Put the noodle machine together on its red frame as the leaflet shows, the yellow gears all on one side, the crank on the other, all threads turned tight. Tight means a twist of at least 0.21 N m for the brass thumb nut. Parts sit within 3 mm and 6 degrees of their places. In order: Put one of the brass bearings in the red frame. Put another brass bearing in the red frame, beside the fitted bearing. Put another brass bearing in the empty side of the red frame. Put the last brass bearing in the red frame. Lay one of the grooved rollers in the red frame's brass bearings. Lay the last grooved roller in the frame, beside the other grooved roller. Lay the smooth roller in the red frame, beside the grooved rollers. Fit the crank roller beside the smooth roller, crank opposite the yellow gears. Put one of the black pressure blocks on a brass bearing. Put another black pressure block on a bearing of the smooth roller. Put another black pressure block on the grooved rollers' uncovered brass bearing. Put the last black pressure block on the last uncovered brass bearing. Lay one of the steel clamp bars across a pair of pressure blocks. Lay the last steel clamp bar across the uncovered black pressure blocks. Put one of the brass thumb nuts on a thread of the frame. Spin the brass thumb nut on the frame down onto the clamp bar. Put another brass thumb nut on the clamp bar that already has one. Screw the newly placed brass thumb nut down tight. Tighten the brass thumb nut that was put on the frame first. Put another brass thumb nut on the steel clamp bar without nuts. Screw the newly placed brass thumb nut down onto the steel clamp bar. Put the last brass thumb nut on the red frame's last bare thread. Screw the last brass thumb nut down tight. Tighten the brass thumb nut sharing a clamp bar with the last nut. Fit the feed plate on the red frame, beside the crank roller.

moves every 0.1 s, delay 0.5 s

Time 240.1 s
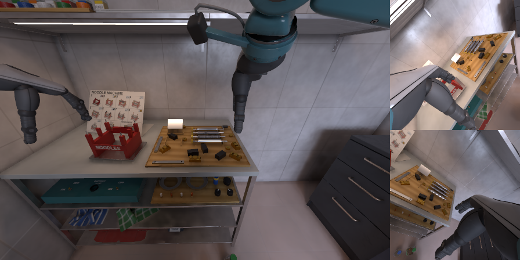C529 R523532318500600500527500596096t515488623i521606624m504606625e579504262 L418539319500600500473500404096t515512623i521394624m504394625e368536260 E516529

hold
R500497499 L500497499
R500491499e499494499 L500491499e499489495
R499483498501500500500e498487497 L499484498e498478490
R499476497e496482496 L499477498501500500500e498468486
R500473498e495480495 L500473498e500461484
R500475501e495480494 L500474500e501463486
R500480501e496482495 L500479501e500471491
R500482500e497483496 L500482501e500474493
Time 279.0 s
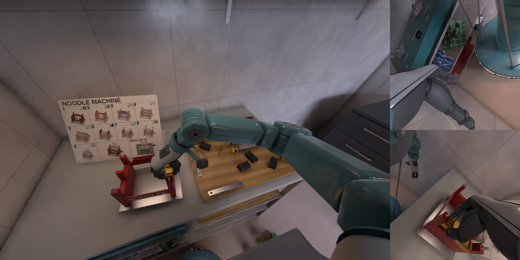C544 R476608304507600505402507481022t515529623i521566625m504567625e566574313 L422691192486589456506457410096t515512623i521394624m504394625e434583144 E483543

hold
hold
Rt501510498i499492498m500497499
Rt500499500i500499500m500499500
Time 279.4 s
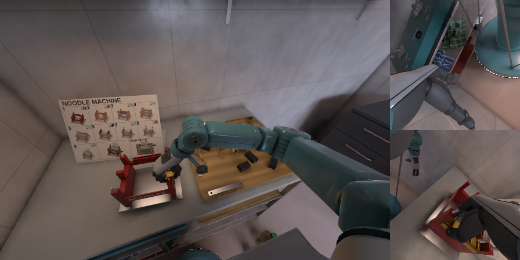C544 R476615304506600505402507481022t515529623i521566625m504567625e567577312 L422691192486589456506457410096t515512623i521394624m504394625e434583144 E483543

Ri500501500m500501500
Rt500499500i500502500m500502500
R501501500t500499500i500502500m500502500
Rt500498500i500502500m500503500
Rt500494500i500505500m500505500
Rm500504500
Rm500502500
hold
R499499500t500499500
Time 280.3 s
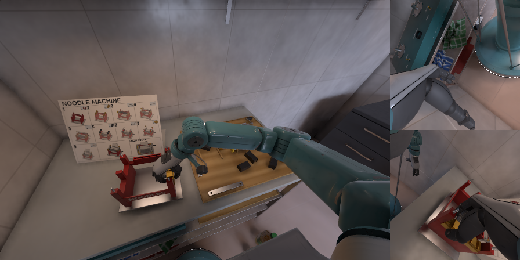C544 R476615304507600505402507481027t515527624i521569625m504569625e567577312 L422691192486589456506457410096t515512623i521394624m504394625e434583144 E483543

R499497500
R499491500
R499484499t501499501
R501477501500501500500
R505472504500503500500
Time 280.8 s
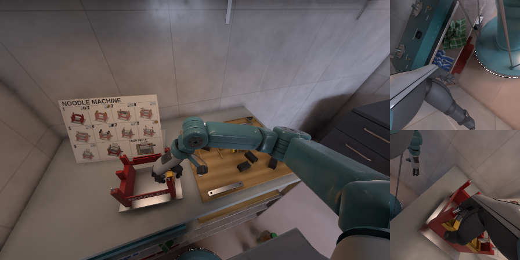C544 R476615304507600505402507481037t515522624i521574625m504573625e567578312 L422691192486589456506457410096t515512623i521394624m504394625e434583144 E483543

R512473510499508500500
R521479518499515500500
R531488525500521500500
R538496530500525501500
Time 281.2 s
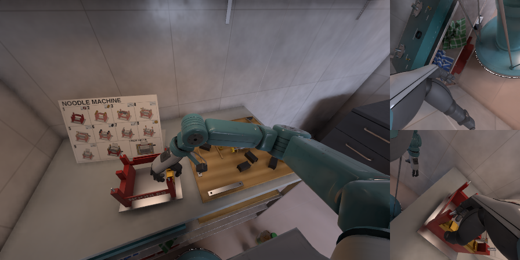C544 R476613304506600505402507481038t515521624i521574625m504573625e566576313 L422691192486589456506457410096t515512623i521394624m504394625e434583144 E483543

R542502532499528501500
R544505532500529501500
R545505531500529500500e541492483
R545506530500529500500
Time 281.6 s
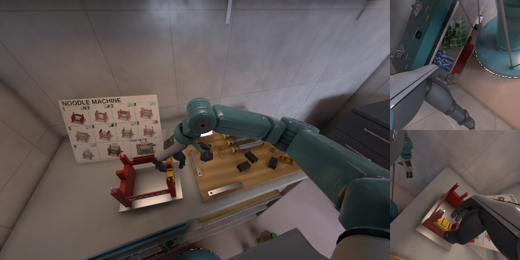C544 R481601308507600504401507493038t515520625i521574625m504573625e570571314 L422691192486589456506457410096t515512623i521394624m504394625e434583145 E483543

R545506529500529501500
R546506527501529501500
R547506525501529500500
R547506524500528500500
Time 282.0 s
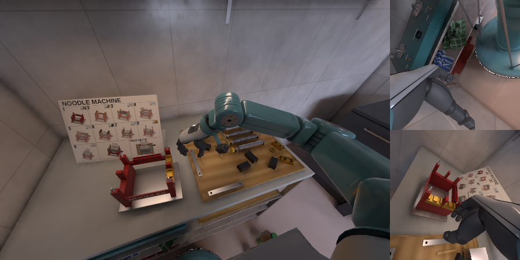C544 R496600320506600501404506527038t515520625i521574625m504573625e588569308 L422691192486589456506457410096t515512623i521394624m504394625e434583144 E483543

R548506523501528500500
R549506522501529500500
R549506521501529500500
R549506519501529500500
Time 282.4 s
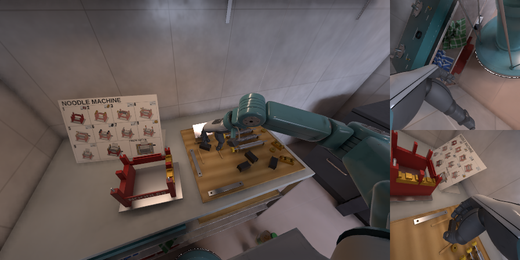C544 R518603334504600498428504569038t515520625i521574625m504573625e603565300 L422690192486589456506457410096t515512623i521394624m504394625e434582144 E483543

R549507518501529500500
R550508517501529500500
R551509516501529500500
R551509515501529500500
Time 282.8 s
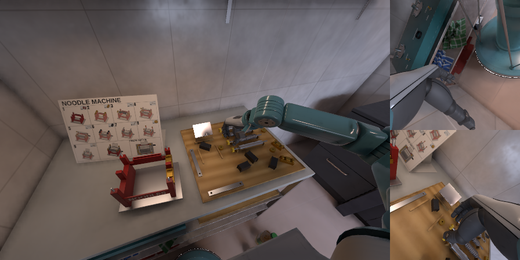C544 R539605344503600497464503593038t515520625i521574625m504573625e613561292 L422690192486589456506457410096t515512623i521394624m504394625e434582144 E483543

R551510513501528500500
R552511512501528499500e503493497
R553513511501529499500e502496498
R553514510501529499500
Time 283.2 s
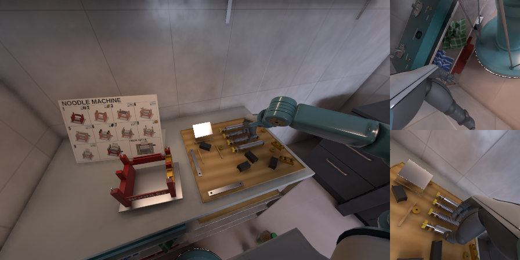C544 R560608352501600498506502600038t515520625i521574625m504573625e618558286 L422690192486589456506457410096t515512623i521394624m504394625e434582144 E483543

R549517507501526499500
R543516506501523499500
R533515504501518499500
R521511503501511499500
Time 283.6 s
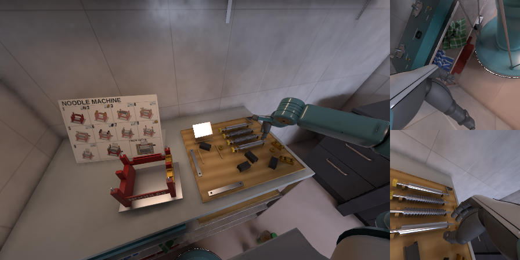C544 R582613358500600498547501588038t515520625i521574625m504573625e621555283 L422690192486589456506457410096t515512623i521394624m504394625e434582144 E483543

R511506501500506499500
hold
hold
hold
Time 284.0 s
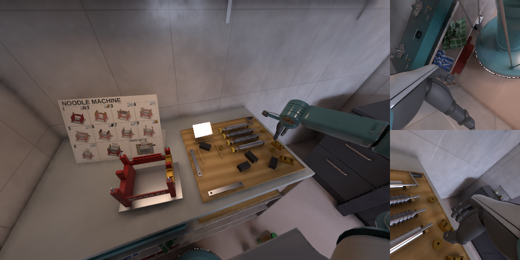C544 R603619361500600500578500563038t515520625i521574625m504573625e620556283 L422690192486589456506457410096t515512623i521394624m504394625e434582144 E483543

R500505500
R500511500500500501500
R500518500
R500523500
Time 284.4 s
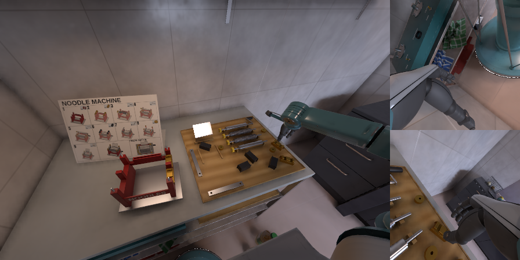C544 R610623362501600500584499554038t515520625i521574625m504573625e619558284 L422690192486589456506457410096t515512623i521394624m504394625e434582144 E483543

R500524500
R500522500
R500515500
R500509499
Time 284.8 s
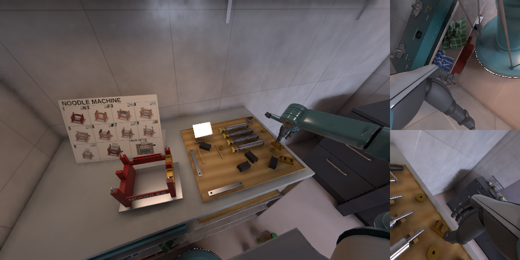C544 R610626362500600500584500554038t515520625i521574625m504573625e619559284 L422690192486589456506457410096t515512623i521394624m504394625e434582144 E483543

hold
R500501500
Rt500504500i500497500m500498501
Rt500509500i500492500m500493501
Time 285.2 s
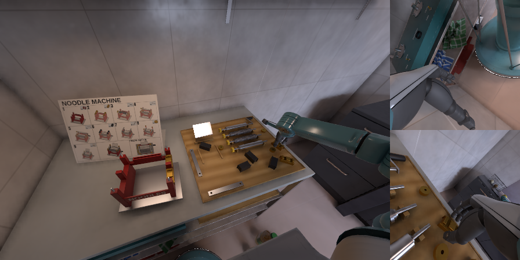C544 R609635362500600500584500554038t515520625i521574625m504573625e617563285 L422690192486589456506457410096t515512623i521394624m504394625e434582144 E483543

R500501500500500501500t500506499i500494500m500495500
Rt500507498i500496499m500497499
Rt501514496i500493498m500497498
Rt502521493i499488496m500495498
Rt502520494i499487496
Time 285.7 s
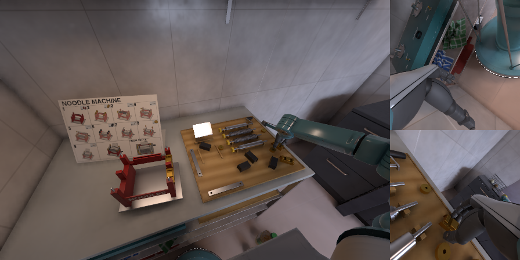C544 R610636362500600500584500554037t515521625i521573625m504573625e617564285 L422690192486589456506457410096t515512623i521394624m504394625e434583144 E483543

Rt502519494i499486496m500493498
hold
Rt502520494i500485496
hold
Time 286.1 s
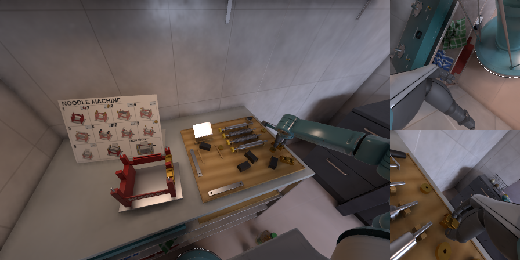C544 R610637362499600500584500554024t515529624i521567625m504568625e617564285 L422690192486589456506457410096t515512623i521394624m504394625e434582144 E483543

hold
hold
R500497500
R499493500
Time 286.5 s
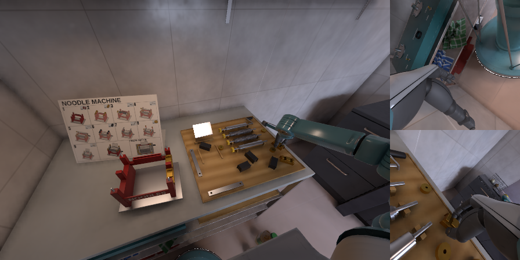C544 R610637362499600500584500554022t516530623i521566625m504567624e617564285 L422690192486589456506457410096t515512623i521394624m504394625e434582144 E483543

R497486500500499500500
R493480498500497500500
R484475495500493500500
R473473492499488499500
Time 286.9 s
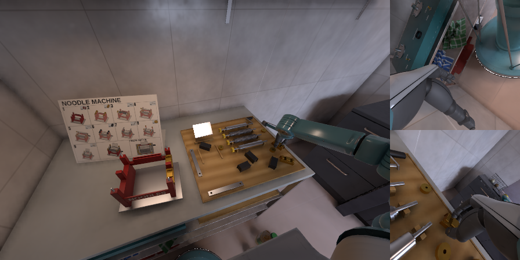C544 R610637362499600500584500554022t516530624i521566625m504567624e617564285 L422690192486589456506457410096t515512623i521394624m504394625e434582144 E483543

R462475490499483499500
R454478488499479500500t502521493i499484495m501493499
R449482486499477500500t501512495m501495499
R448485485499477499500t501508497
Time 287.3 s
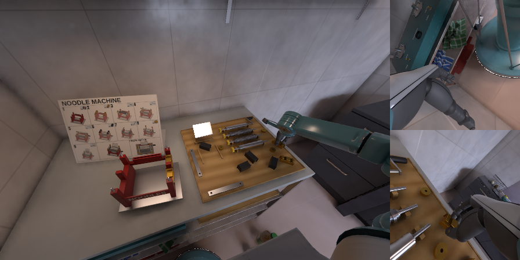C544 R608632362499600500583500555022t515530624i521566625m504567625e618562284 L422690192486589456506457410096t515512623i521394624m504394625e434582144 E483543

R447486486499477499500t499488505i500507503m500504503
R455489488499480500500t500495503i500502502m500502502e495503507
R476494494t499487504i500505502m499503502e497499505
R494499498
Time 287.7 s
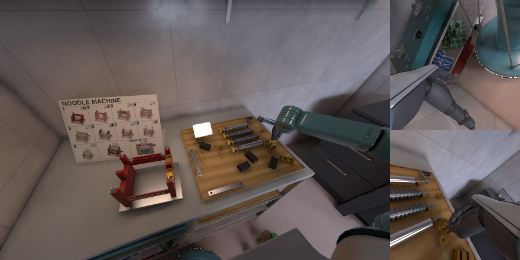C544 R593621358500600500568500573000t517545619i521555622m504561623e620557282 L422690192486589456506457410096t515512623i521394624m504394625e434583144 E483543

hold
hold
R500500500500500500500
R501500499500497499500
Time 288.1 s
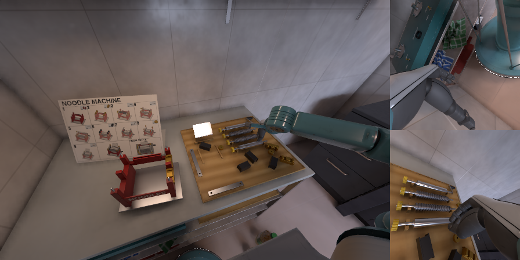C544 R572615352502600499541500591005t516540622i521559624m505561625e619559285 L422690192486589456506457410096t515512623i521394624m504394625e434583144 E483543

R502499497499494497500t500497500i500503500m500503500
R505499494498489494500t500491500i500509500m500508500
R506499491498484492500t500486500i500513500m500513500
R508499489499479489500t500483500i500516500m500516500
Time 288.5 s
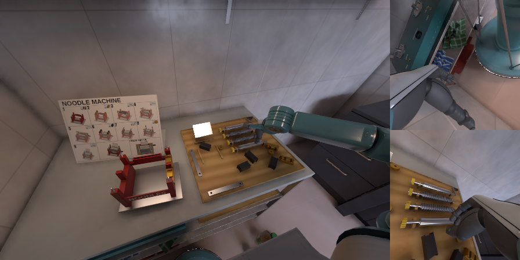C544 R570615351502600499539500592015t515532624i521562625m504562625e619558285 L422691192486589456506457410096t515512623i521394624m504394625e434583144 E483543

R510499488499476488500t500483500i500517500m500517500
R511501488500475487500t500488500i500512500
R511501489501475487500
R511502489503475488500
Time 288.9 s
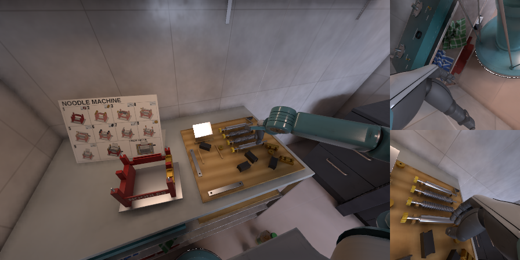C544 R571614350507600498530500595022t515529624i521565625m504565625e620557284 L422691192486589456506457410096t515512623i521394624m504394625e434583144 E483543

R511502490504475488500
R512503491505476488500
R514503493506476489500
R514504496507476490500
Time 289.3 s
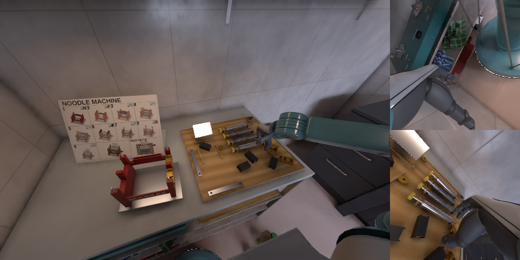C544 R576614345524597502496498600061t515509625i521585625m504585625e624551278 L422691192486589456506457410096t515512623i521394624m504394625e434583144 E483543

R515504498508475490500
R517505501509475491500
R518506504510476492500
R517507508509479494500
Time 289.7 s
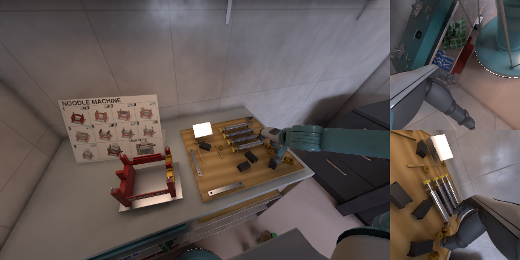C544 R581615341538590520460497592065t515507624i521587625m504587625e627542270 L422691192486589456506457410096t515512623i521394624m504394625e434583144 E483543

R516507512508481495500e504512489
R514507513507484496500
R510506511505489497500
R507505508503493498500
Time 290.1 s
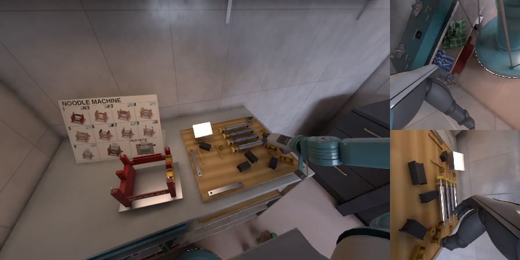C544 R588616342539580545429496570065t515507625i521587625m504587625e629534264 L422691192486589456506457410096t515512623i521394624m504394625e434583144 E483543

R505503508503495499500
R506503508503495499500
R506504508503495499500
R506504508503495499500
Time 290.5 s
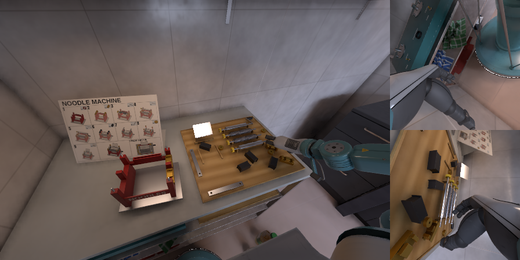C544 R594618346531572563413495549065t515507625i521587625m504587625e630537259 L422691192486589456506457410096t515512623i521394624m504394625e434583144 E483543

R507504509502495499500
R506505509502496500500
R502504506501497500500
hold
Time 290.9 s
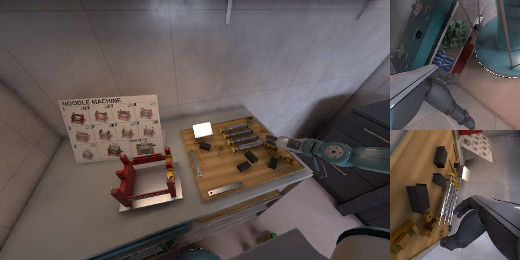C544 R597620350525568569408495539065t515507625i521587625m504587625e631543258 L422691192486589456506457410096t515512623i521394624m504394625e434583145 E483543

R500499500
hold
hold
R500503500
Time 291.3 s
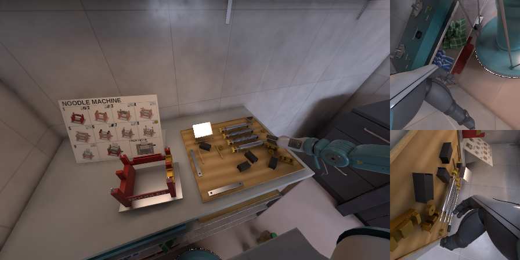C544 R600622354521564574405495532065t515507625i521587625m504587625e630544262 L422691192486589456506457410096t515512623i521394624m504394625e434583144 E483543

R500507500
R499512501
R499517501
R500519500
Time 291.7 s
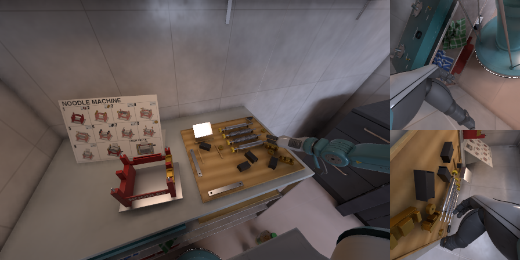C544 R600623355520564574405495530065t515507625i521587625m504587625e630544262 L422691192486589456506457410096t515512623i521394624m504394625e434583145 E483543

R500519499
R500517500
R500514500
R500509500
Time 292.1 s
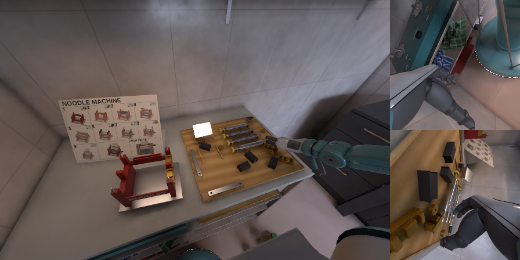C544 R600625355520564574405495530065t515507625i521587625m504587625e629545264 L422691192486589456506457410096t515512623i521394624m504394625e434583145 E483543

R500505500
R500503499
hold
R500500500
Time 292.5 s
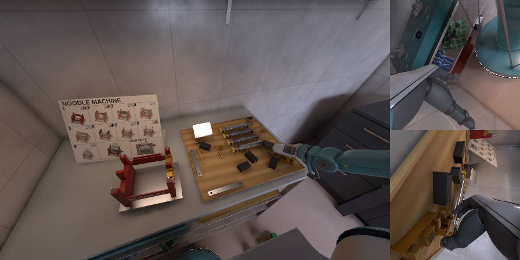C544 R600633355520564574405495530065t515507625i521587625m504587625e628548269 L422691192486589456506457410096t515512623i521394624m504394625e434583145 E483543

Rt500503500i500497500m500497500
Rt500509500i500491500m500492500
Rt500512500i500487500m500488500
Rt500511500i500488500m501500500
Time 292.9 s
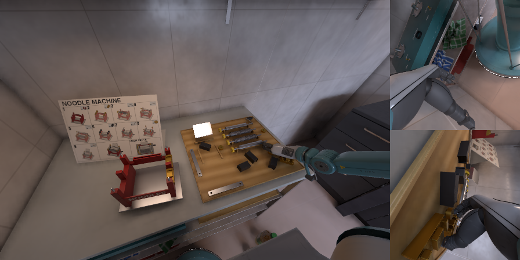C544 R600636355520564574405495530065t515507625i521587625m504587625e627549271 L422691192486589456506457410096t515512623i521394624m504394625e434583145 E483543

Rt500501500i500501500m501500500
Rt501508499i500498500m500497499
Rt501515498i500492499m500494499
Rt501516497i500490498
Rt501519497i499487498m500491499
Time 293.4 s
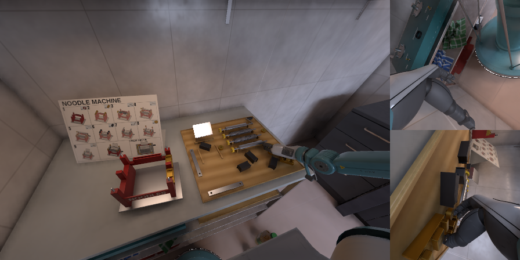C544 R600636355520564574405495530054t515512625i521581625m504582625e627549271 L422691192486589456506457410096t515512623i521394624m504394625e434583145 E483543

hold
hold
hold
hold
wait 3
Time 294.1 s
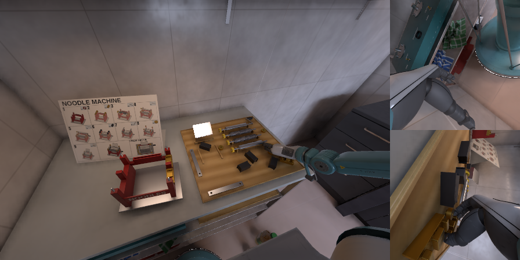C544 R600636355520564574405495530048t515515625i521576625m504580626e627549271 L422691192486589456506457410096t515512623i521394624m504394625e434583144 E483543

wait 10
R500498500
R500496500e501498498
R499490500500500501500e502495495
R497484500499500501500e504492492
R490478502496501502500t499519496
R482476503491502503500e498476507 Le500500499
R475479504488502504500e496478512
R464481504483502506500e496482514
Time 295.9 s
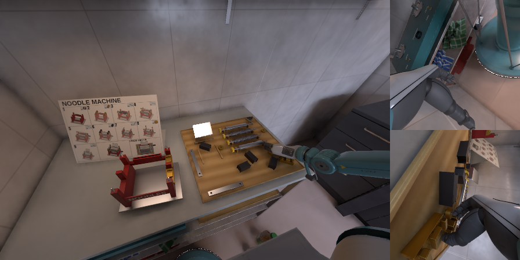C544 R600636355520564574405495530048t516515625i521576625m504580626e627549271 L422691192486589456506456410096t515512623i521394624m504394625e434583144 E483544

R452477508480503508500e494489517 Le500500501
R441481506474504511500e494508516
R436485503470505513500e494528514
R444489497472505513500
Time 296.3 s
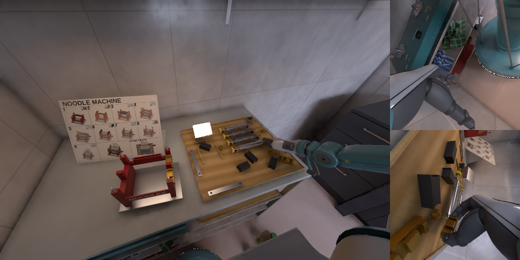C544 R597629355520569570406494533048t515515624i521576625m504580626e628545268 L422691192486589456506457410096t515512623i521394624m504394625e434583145 E483543

R454493494476505513500
R458495492477505513500
R459498488476505513500
R461501483477505514500
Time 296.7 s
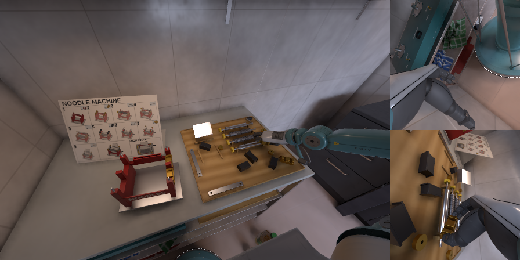C544 R584625356517584552408495538048t515515624i521576625m504580626e627544272 L422691192486589456506456410096t515512623i521394624m504394625e434583145 E483544

R463505479477505515500
R465508475477505515500
R466510472478504515500
R470513470479505515500
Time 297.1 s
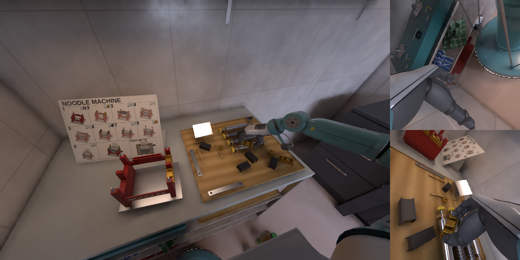C544 R562622352501599515412494547048t514515624i521576625m504580626e622560278 L422691192486589456506457410096t515512623i521394624m504394625e434583144 E483543

R473515469481505515500
R479516473485504512500
R485515480489502509500
R492511489494501505500
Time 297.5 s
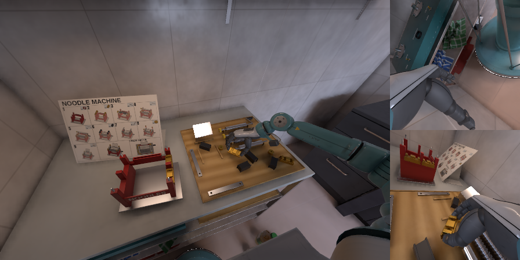C544 R543625340477595477418494557048t514515624i520576625m504580626e616571282 L422691192486589456506456410096t515512623i521394624m504394625e434583144 E483543

R497508495498501502500
R499506498499500501500
R500505499
R500504500500500500500t503520497i500489498
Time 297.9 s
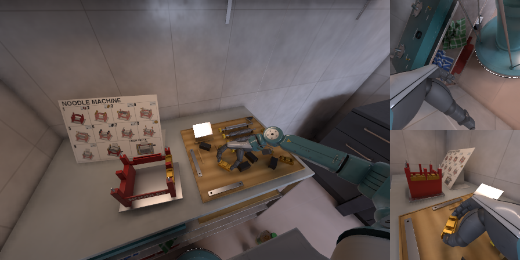C544 R532631327458580456423494563048t513515624i520576625m504580626e614578280 L422691192486589456506457410096t515512623i521394624m504394625e434583144 E483543

R500504501
hold
hold
hold
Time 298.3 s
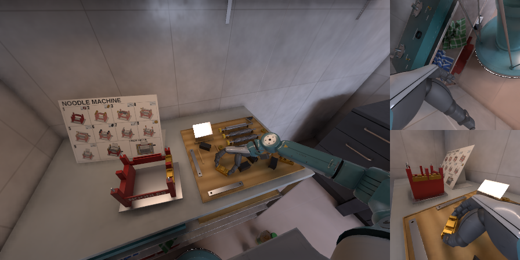C544 R530634325455576453423494564048t513515624i520576625m504580626e612582278 L422691192486589456506457410096t515512623i521394624m504394625e434583144 E483543

R500500500t501510499i500494499m500496499
Rt500500499i500499500m500499500
Rt500499500i500501500m500501500
Rt500499500i500502500m500502500
Rt500499500i500503500m500503500
Rt500498500i500503500m500503500
Rt501493500i500509500m500507500
Rt501494500m500505500
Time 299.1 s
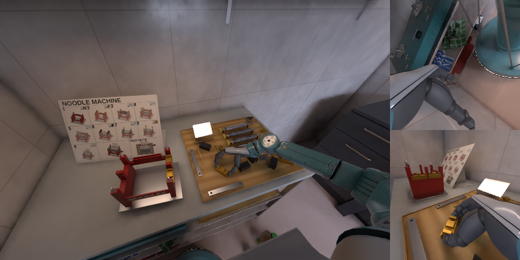C544 R530636325455576454423494564049t514514624i521576625m504580626e612583278 L422691192486589456506457410096t515512623i521394624m504394625e434583144 E483543

hold
hold
R500499500
R500497500
R500493500
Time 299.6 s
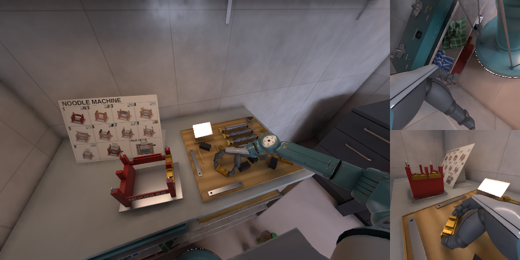C544 R530636325455576454423494564062t514508624i521584626m504586626e612583278 L422691192486589456506457410096t515512623i521394624m504394625e434583144 E483543

R500487500
R500483500501497499500
R499482500503492498500
R499486500505487496500t500508500i500495500m500494499
R498491500506482495500t500513500i500489500m500489499
